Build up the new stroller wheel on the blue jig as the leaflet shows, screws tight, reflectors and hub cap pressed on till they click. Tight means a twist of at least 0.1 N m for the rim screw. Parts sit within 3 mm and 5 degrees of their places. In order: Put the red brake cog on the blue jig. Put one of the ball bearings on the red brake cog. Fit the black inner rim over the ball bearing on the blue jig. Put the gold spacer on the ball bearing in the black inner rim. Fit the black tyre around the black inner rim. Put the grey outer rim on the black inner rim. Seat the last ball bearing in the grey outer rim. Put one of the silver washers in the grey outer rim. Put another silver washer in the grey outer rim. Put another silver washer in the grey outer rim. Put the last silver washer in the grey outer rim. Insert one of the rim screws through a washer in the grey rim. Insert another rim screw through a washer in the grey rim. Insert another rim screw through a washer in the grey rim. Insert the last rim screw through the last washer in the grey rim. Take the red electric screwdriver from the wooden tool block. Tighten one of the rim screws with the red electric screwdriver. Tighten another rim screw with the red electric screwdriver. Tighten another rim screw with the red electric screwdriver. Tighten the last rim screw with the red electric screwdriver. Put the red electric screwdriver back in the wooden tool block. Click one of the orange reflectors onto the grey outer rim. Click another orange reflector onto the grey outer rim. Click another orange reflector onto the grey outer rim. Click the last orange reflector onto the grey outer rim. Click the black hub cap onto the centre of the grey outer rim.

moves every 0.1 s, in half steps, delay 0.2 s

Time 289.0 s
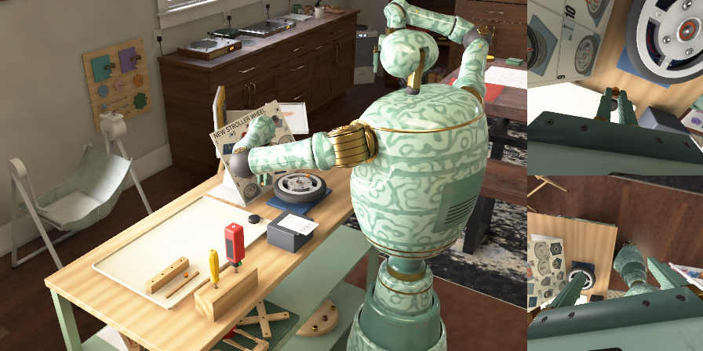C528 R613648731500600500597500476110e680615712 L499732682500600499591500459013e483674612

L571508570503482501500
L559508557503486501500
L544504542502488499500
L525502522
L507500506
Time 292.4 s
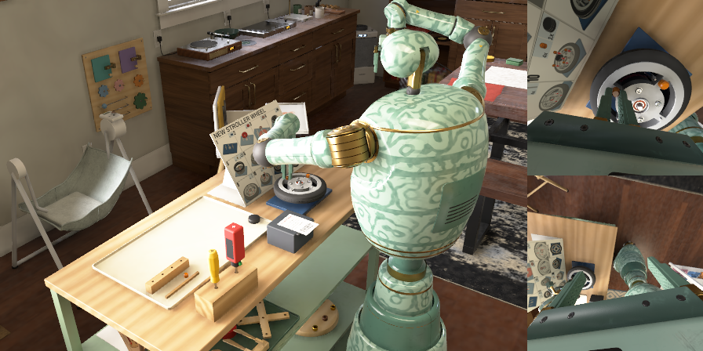C528 R613648731500600500597500476110e680615712 L516739700500600500597500474013e497677630

L500500500
hold
L498484494
L493454488
L480446467500496500500
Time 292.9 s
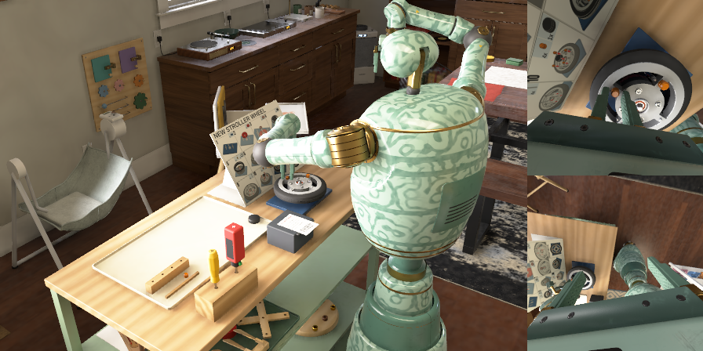C528 R613648731500600500597500476110e680615712 L516738700500600500597500474023e496677630

L459466433499492498500
L442486409499490498500
L437498403499488498500
L439502402497488499500
L439502402498490501500
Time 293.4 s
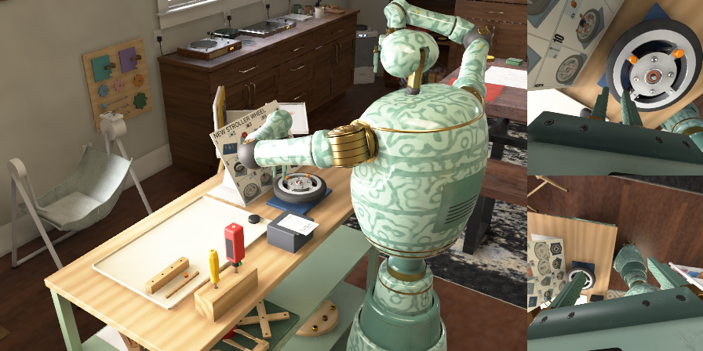C528 R613648731500600500597500476110e680615712 L505730682500600501598500481023e483672613

L439500402498490501500
L439502402499488498500
L436502401499488498500
L438502400497490499500
L439500402498490501503
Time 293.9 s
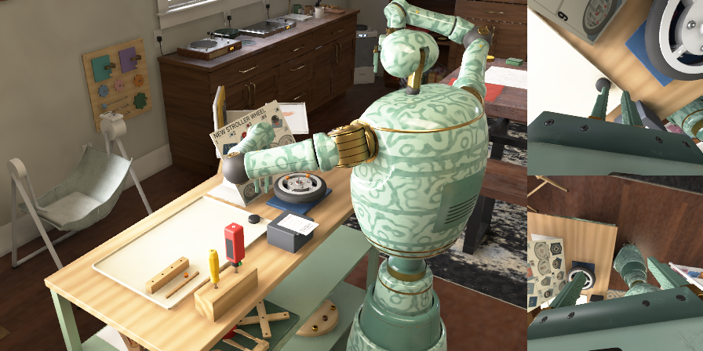C528 R613648731500600500597500476110e680615712 L489731656500600501600500491023e475669585

L440502404498488501500
L437500403500488500500
L439500402499490498500
L439502402497490499500
L440502404498488501500
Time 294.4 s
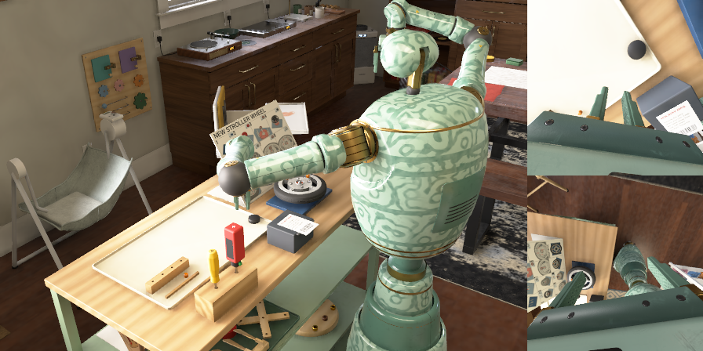C528 R613648731500600500597500476110e680615712 L472731630500600500600500501026e477662559

L438502405500488500500
L440508404500488500500
L446528414500490500500
L458556431500492500500
L472570455
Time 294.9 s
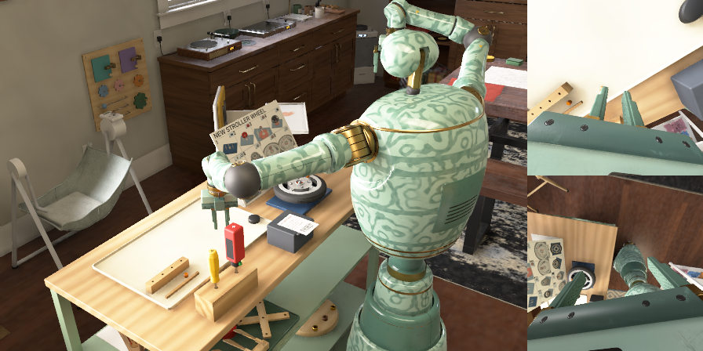C528 R613648731500600500597500476110e680615712 L457734605500600500599500511026e482653543

L487568479
L498550494
L502524499
hold
L500498500
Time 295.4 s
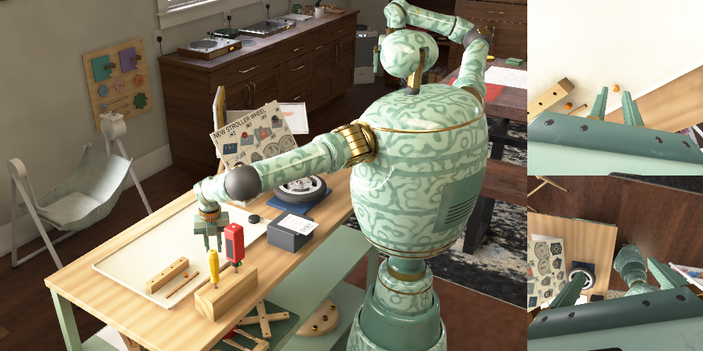C528 R613648731500600500597500476110e680615712 L453749599500600500599500513026e482656544

hold
hold
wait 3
L502514499
L504528498
L504532498
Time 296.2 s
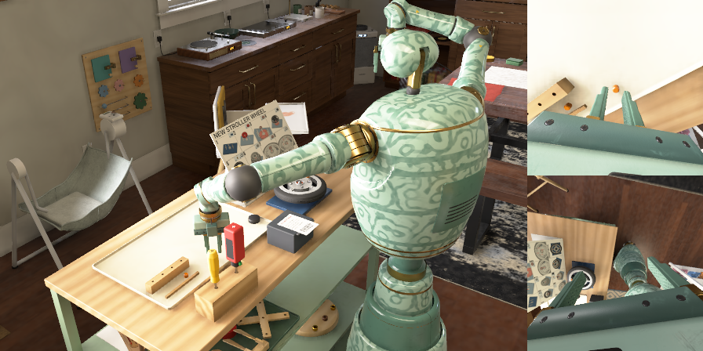C528 R613648731500600500597500476110e680615712 L453750599500600500599500513026e482657544

L502526499
L501516497
hold
hold
hold
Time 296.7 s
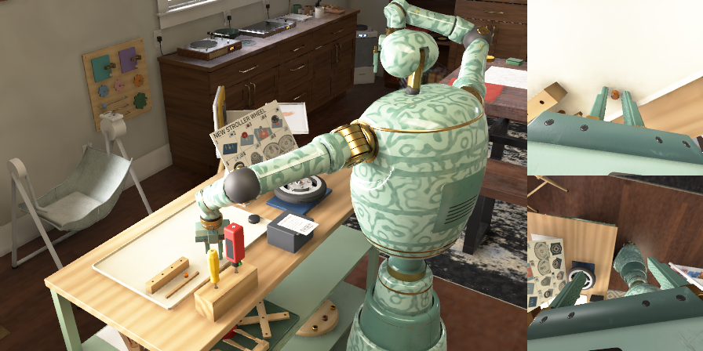C528 R613648731500600500597500476110e680615712 L453756599500600500599500513026e481659546

L500498500498500501474
hold
hold
hold
hold
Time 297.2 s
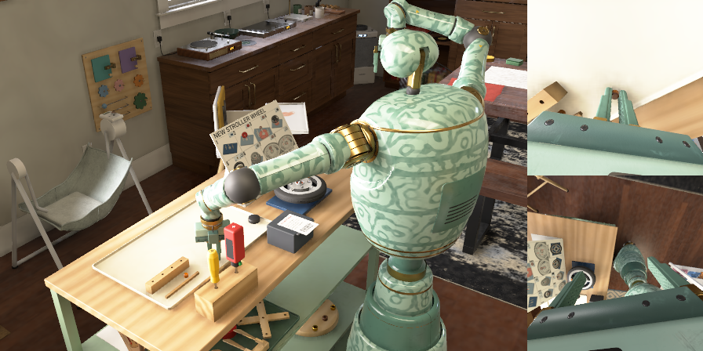C528 R613648731500600500597500476110e680615712 L453755599500600499599500513013e481659546

hold
L502470499
L503438501
L501414502
L507404506
L522412526500496500500
L540430548500492500500
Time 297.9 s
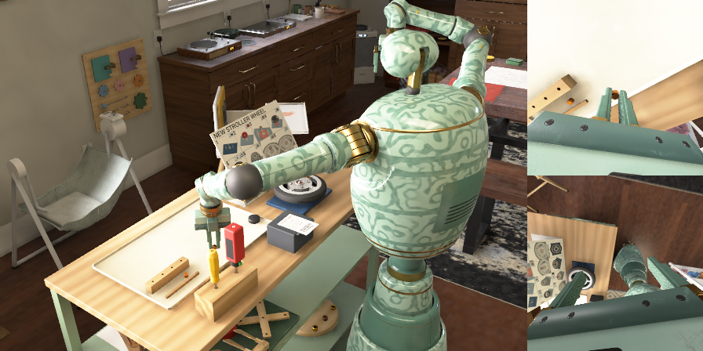C528 R613648731500600500597500476110e680615712 L455736600499600500599501513013e483653541

L554462566499490498500
L561488578501490497500
L566502585502490499500
L568506584500488500500
L570506583500488500500e478534570
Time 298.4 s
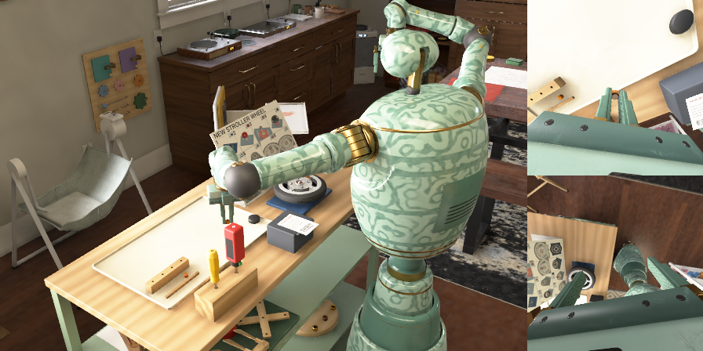C528 R613648731500600500597500476110e680615712 L470730619500600500597500522013e480657548

L568504584502490499500
L567504582502490499500
L567506582500488500500
L567506582500488500500
L567504580502488499500
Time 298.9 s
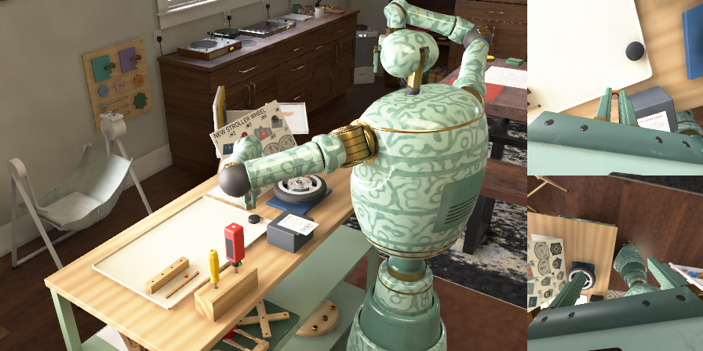C528 R613648731500600500597500476110e680615712 L486731640500600500595500532013e475666569

L567504580503488501500
L567504582503490501500
L567504580502490499500
L567504582500490500500
L567506580500488500500
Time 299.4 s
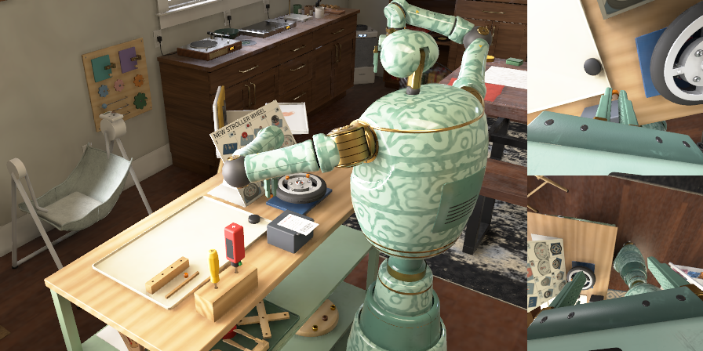C528 R613648731500600500597500476110e680615712 L503733662500600500591500542013e477672594

L565504577503488501500
L556502565503492501500
L540502548502494499500
L521502524
L507500506
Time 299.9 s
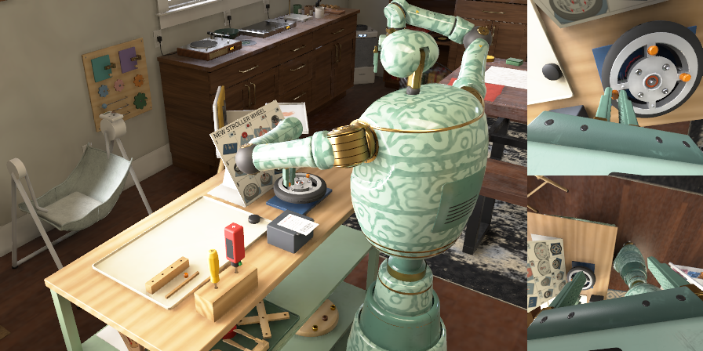C528 R614648731500600500597500476110e680615712 L518734680500600500587501549013e485674616

hold
hold
hold
hold
hold
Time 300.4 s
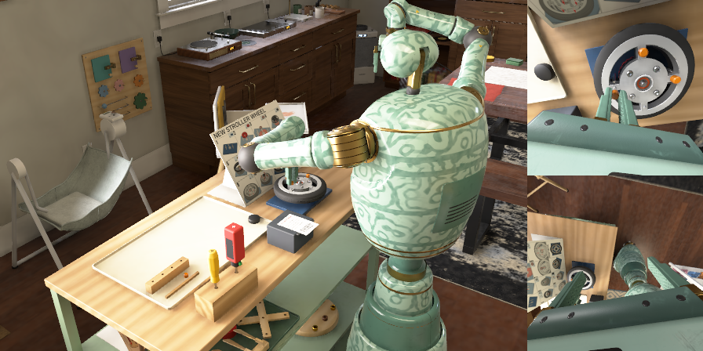C528 R613648731500600500597500476110e680615712 L519734681500600500587500550013e486675617

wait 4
L500504500
L500508500
L499510498
L499510498
L499510498
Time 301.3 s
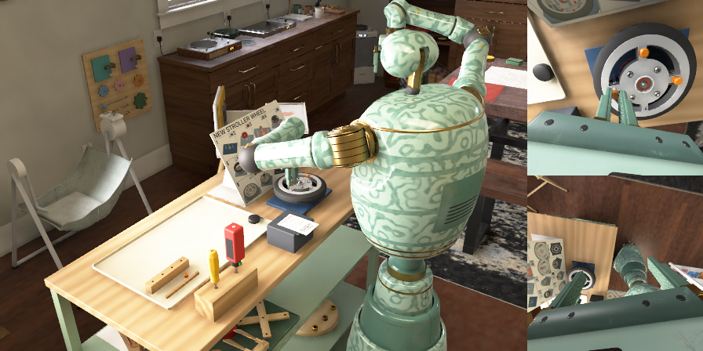C528 R613648731500600500597500476110e680615712 L519736681500600500587500550013e486676617

L500510500
L500510500
L502510499
L501512497
L499512498
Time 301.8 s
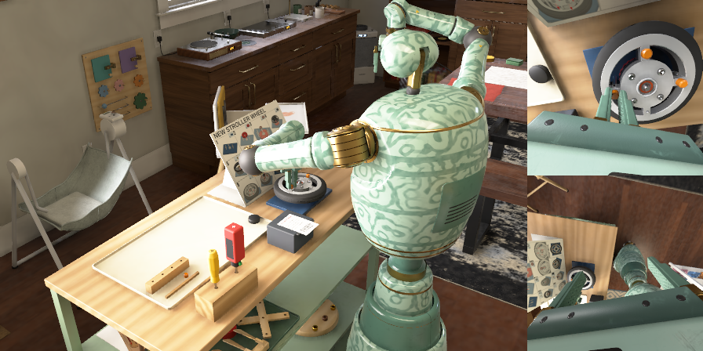C528 R613648731500600500597500476110e680615712 L519739681500600500587500550013e487677616

L499514498
L499518498
hold
L498500501500500500500
L500500500
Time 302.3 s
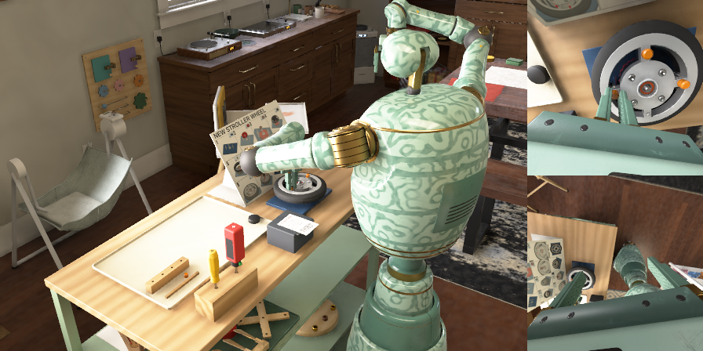C528 R614648730500600500597500476110e680615712 L519739681500600501587500550013e487678616

hold
hold
hold
hold
L499500498500500500510
L501500497500500500509
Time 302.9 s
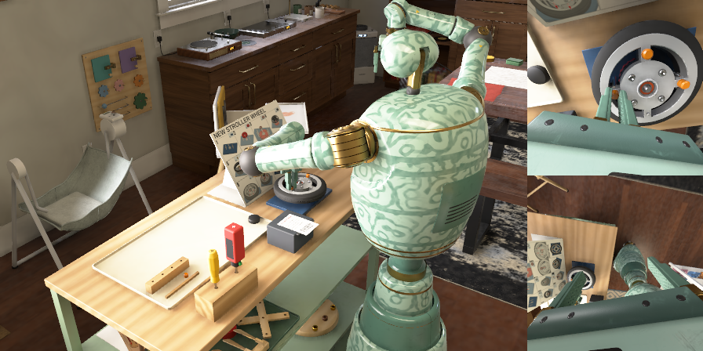C528 R613648731500600500597500476110e680615712 L519739681500600500587500550013e487678616

hold
hold
hold
L497478497
L492450492
L474448470500496500500
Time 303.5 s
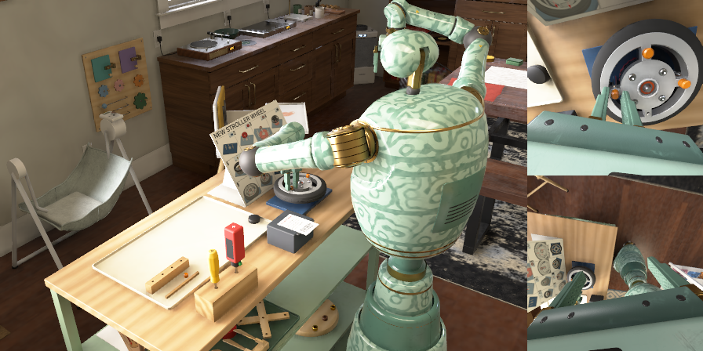C528 R613648731500600500597500476110e680615712 L519739681500600500587500550022e486677616

L451468440498492501500
L434486421498492501500
L428496418500492500500
L430502417499490498500
L430502417497490499500
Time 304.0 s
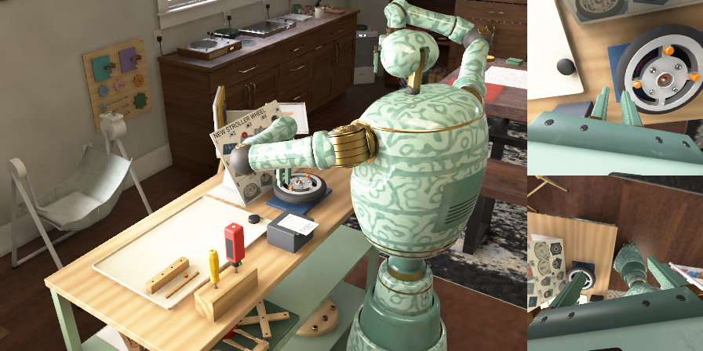C528 R613648731500600500597500476110e680615712 L508730668499600501584500554022e478670599

L429502415498490501500
L427502416500490500500
L427502416500492500500
L430500417498492501503
L430502417498490501500
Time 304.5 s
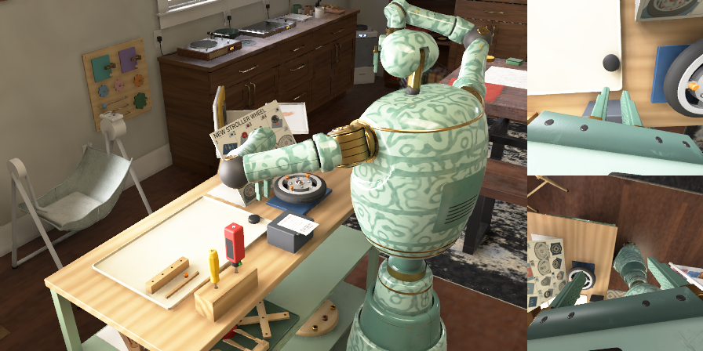C528 R613648731500600500597500476110e680615712 L487731644500600501579500562022e475666573

L430502417500490500500
L431500419500490500500
L429500419500490500500
L431502419498492501500
L431500419498492501500
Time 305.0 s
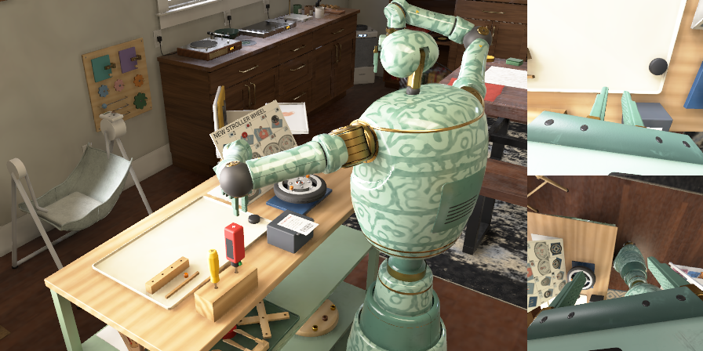C528 R613648731500600500597500476110e680615712 L468731622500600501573500569025e479658552

L430500417500490500500
L430500417500490500500
L431500419500490500500
L429500419500492500500
L431506419498490501500
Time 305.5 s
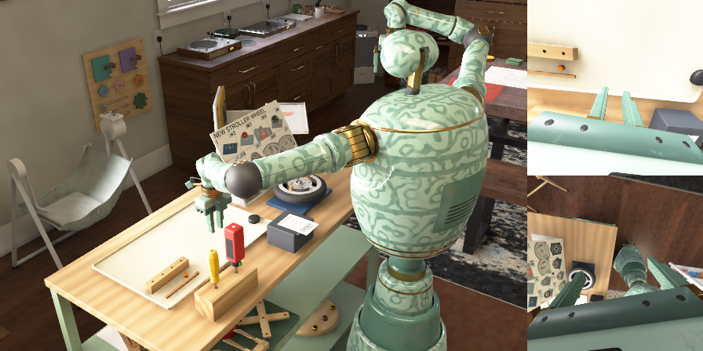C528 R613648731500600500597500476110e680615712 L451732602500600500567500574025e484651540

L434514421498490501500
L444538435500492500500
L457562451
L475570472499498503500
L490566487
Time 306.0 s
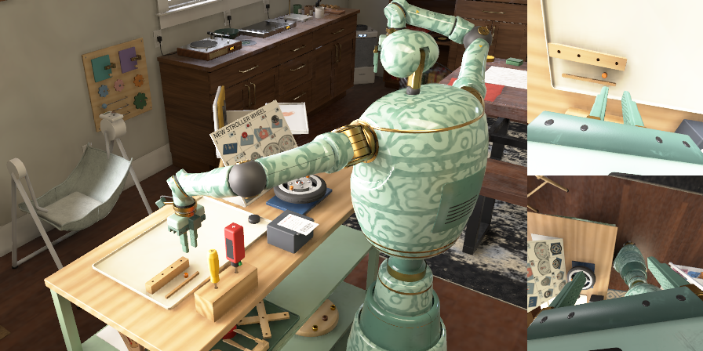C528 R613648731500600500597500476110e680615712 L434739581501600500561499579025e484652540

L499544498
hold
hold
hold
L500500500
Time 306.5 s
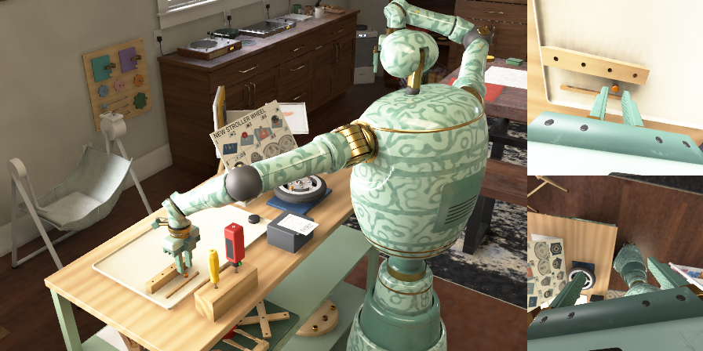C528 R613648731500600500597500476110e680615712 L432749579500600500561500579025e482656543

hold
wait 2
L500512500
L500526500
L501530502
L500526500
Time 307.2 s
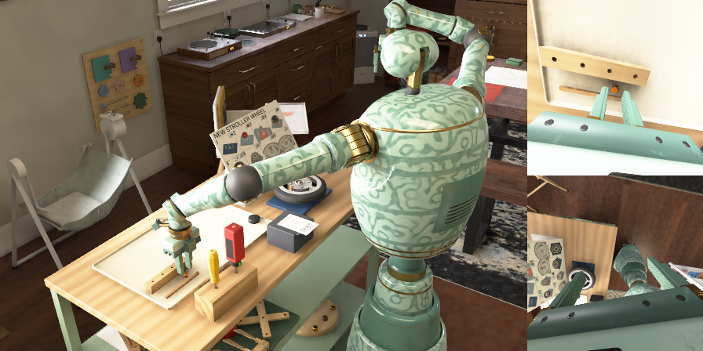C528 R613648731500600500597500476110e680615712 L432753579500600500561500579025e482657544

L502516499
L502504499
hold
hold
L500498500502500499475
hold
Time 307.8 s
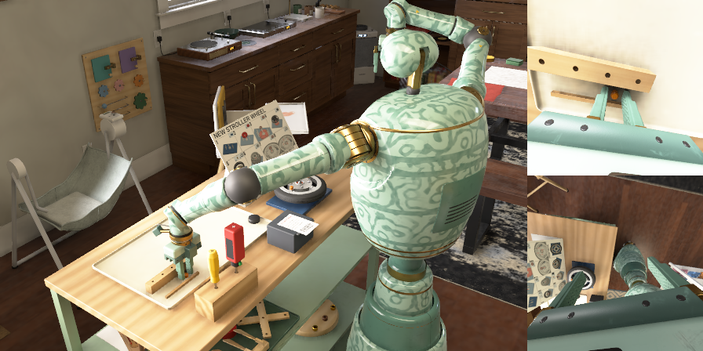C528 R613648731500600500597500476110e680615712 L432756579499600500561501579025e481659545

hold
hold
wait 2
L500468500
L500434500
L505406502
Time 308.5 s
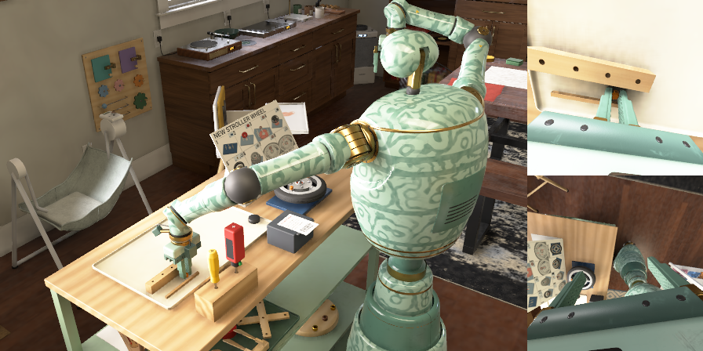C528 R613648731500600500597500476110e680615712 L432755579500600500561500579013e482658544

L510400509
L528412531499506498500
L548434556499512498500
L564466575499516498500
L573490584499516498500
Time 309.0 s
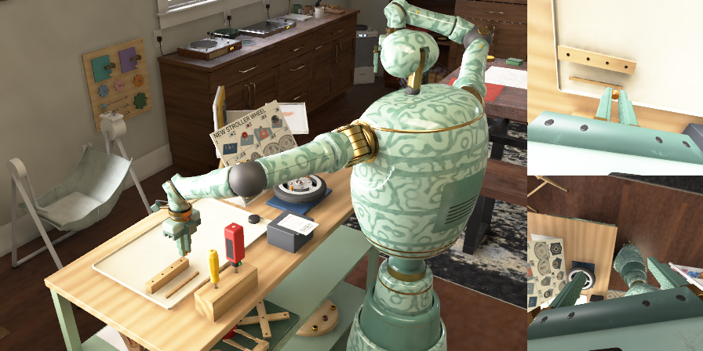C528 R613648731500600500597500476110e680615712 L436732584499600500563500577013e485649538

L575504585500516500500
L575506585500518500500
L575504585502518499500
L575504585501516497500
L575504585499516498500e477528553
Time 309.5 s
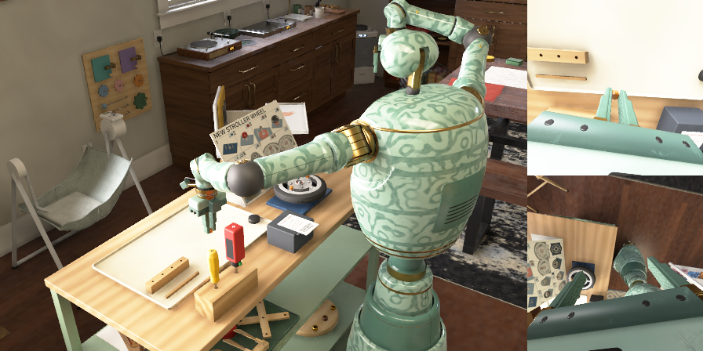C528 R613648731500600500597500476110e680615712 L457730608499600500575501566013e482654543

L575502584500518500500
L575502585500518500500
L577504580500516500500
L577504580502516499500
L581504579502518499500
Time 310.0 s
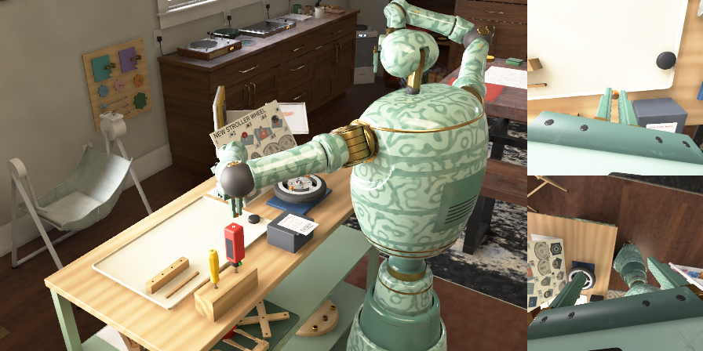C528 R613648731500600500597500476110e680615712 L475731629500600499584501555013e476662560

L584504575500518500500
L587502572500518500500
L586502570500516500500
L588504569500516500500
L589504571502518499500
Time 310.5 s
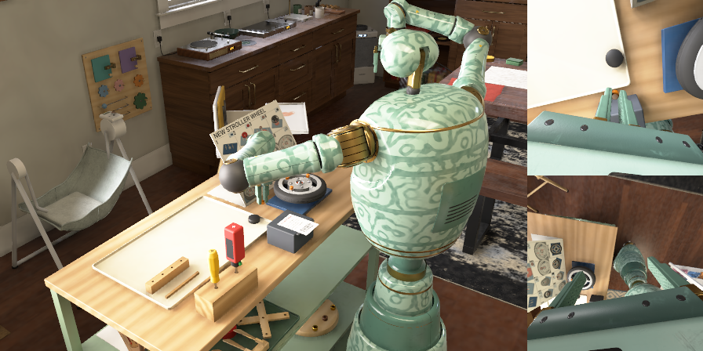C528 R613648731500600500597500476110e680615712 L499732651500600499592501539013e475670583

L587502572502518499500
L586502570502516499500
L586502570502516499500
L588504569500518500500
L585504568500516500500
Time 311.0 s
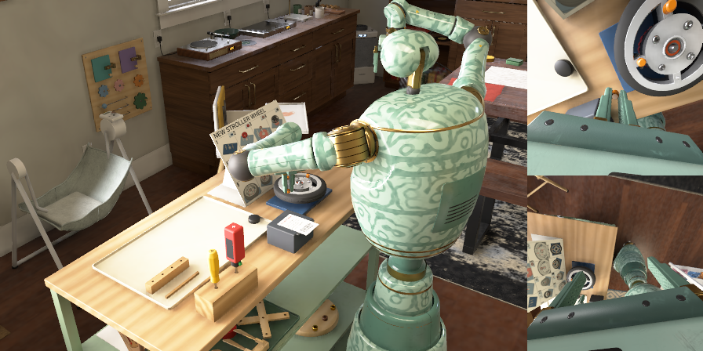C528 R613648731500600500597500476110e680615712 L520733669500600500597500526013e483675610

L571502555502514499500
L552500541502510499500
L529500522502506499500
hold
hold
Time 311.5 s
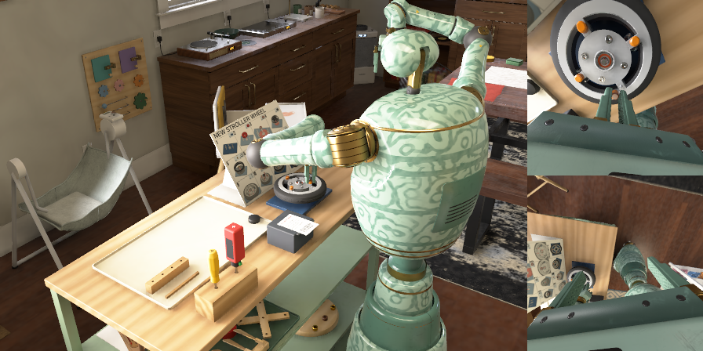C528 R614648731500600500597500476110e680615712 L538734684500600499599500514013e494676627

hold
hold
hold
hold
hold
L500502500
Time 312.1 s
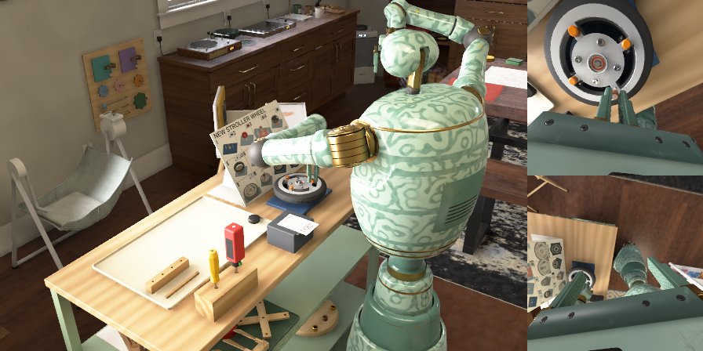C528 R613648731500600500597500476110e680615712 L538734684500600500599500513013e494676627

L500506500
L502508499
L502508499
L502510499
L499510498
L499510498
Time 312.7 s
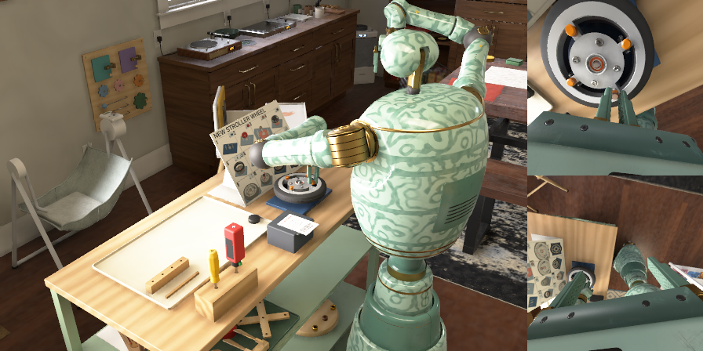C528 R613648731500600500597500476110e680615712 L539737684500600500599500513013e494677627

L500508500
L500508500
L500510500
L501510497
L501510497
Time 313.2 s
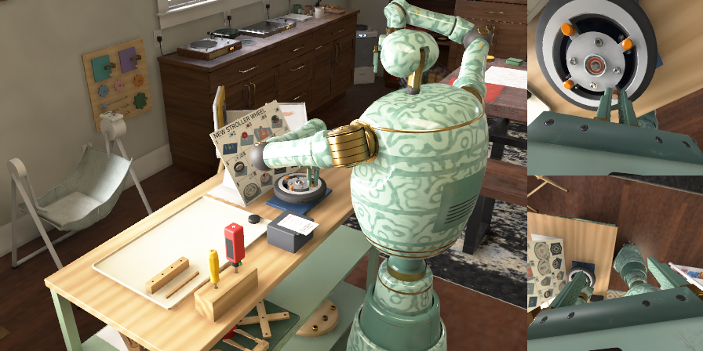C528 R613648731500600500597500476110e680615712 L538739684500600500599500513013e495679626

L501514497
L499518498
L499518498
L500500500500500500500
hold
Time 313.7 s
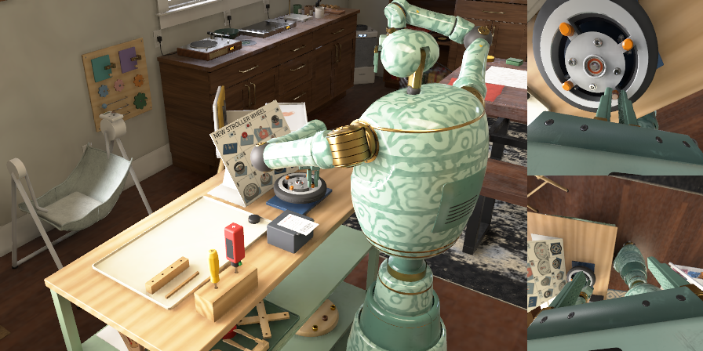C528 R614648730500600500597500476110e680615712 L539739684500600501599500513013e495679626

hold
hold
hold
hold
L499500498500500500510
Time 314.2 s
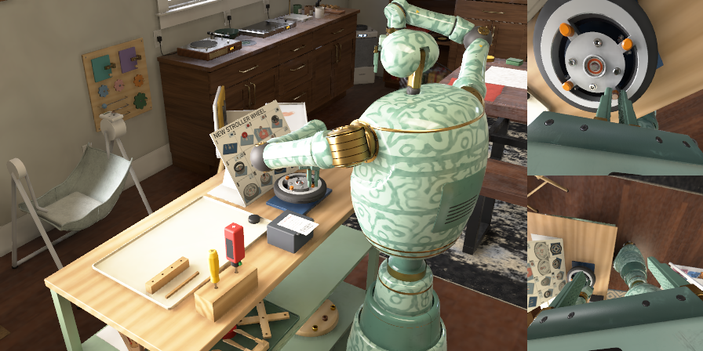C528 R613648731500600500597500476110e680615712 L539739684500600500599500513013e495679626

L501500497500500500509
hold
hold
L499496498
L494472496
L483448492500502500507
